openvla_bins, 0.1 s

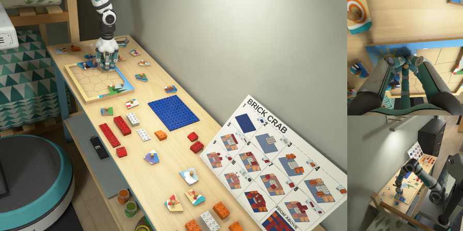R -331 -252 1327, -16 73 66, -41 56 -72, 13, tips 0 -13 147, 13 -3 148, 9 12 148, -8 12 149, -13 -4 147. Base. Camera 792, 16 -73 -67

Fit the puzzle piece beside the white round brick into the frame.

128 128 128 128 128 128 36 128 125 128 131 127 127 130 131 127 126 131 127 125 127 128 128 128 128
